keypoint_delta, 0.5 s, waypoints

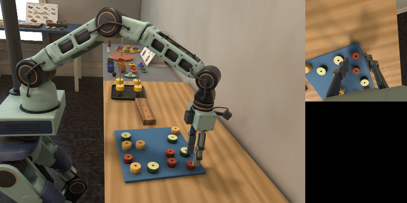R 189 506 691, 0 100 0, 17 0 -99, 56. Base. Camera 578, 4 42 91, 100 -9 0

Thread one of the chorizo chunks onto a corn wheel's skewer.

R500531500502501493499501508 B500500500
